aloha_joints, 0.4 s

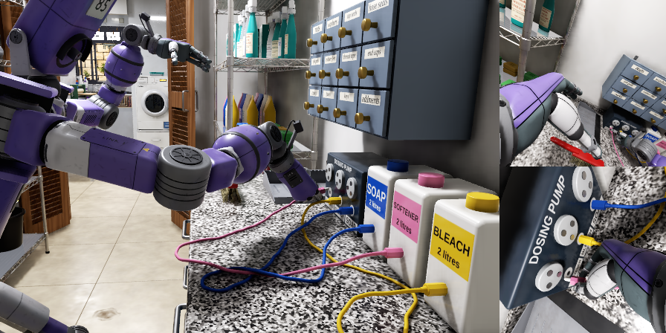R joints 104 27 -67 76 -138 69 -19, 749 -106 55, 71 56 -43, 16 -72 -68, 2, tips 17 36 124, 15 62 125, 6 45 63, -11 43 56. L joints 99 64 -8 105 91 -85 73, 499 277 388, 27 -82 -51, -95 -30 -2, 96, tips 15 12 123, 21 -106 124, 4 -106 125, -13 -107 122. Torso joints 344. Base. Camera 237 -1006 338, 33 92 -21, 94 -33 2
[1.731, 1.121, -0.141, 1.837, 1.588, -1.478, 1.266, 1.00, 0.015, 0.012, 0.123, 0.021, -0.106, 0.124, 0.004, -0.106, 0.125, -0.013, -0.107, 0.122, 1.808, 0.476, -1.172, 1.324, -2.410, 1.198, -0.337, 0.03, 0.017, 0.036, 0.124, 0.015, 0.062, 0.125, 0.006, 0.045, 0.063, -0.011, 0.043, 0.056, 0.344, 0.000, 0.000, 0.000]

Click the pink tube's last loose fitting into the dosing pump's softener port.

[1.731, 1.120, -0.142, 1.838, 1.587, -1.478, 1.266, 1.00, 0.015, 0.012, 0.123, 0.021, -0.106, 0.124, 0.004, -0.106, 0.125, -0.013, -0.107, 0.122, 1.804, 0.484, -1.173, 1.347, -2.416, 1.208, -0.323, 0.00, 0.021, 0.061, 0.114, 0.020, 0.037, 0.115, 0.006, 0.045, 0.063, -0.010, 0.043, 0.056, 0.344, 0.000, 0.000, 0.000]
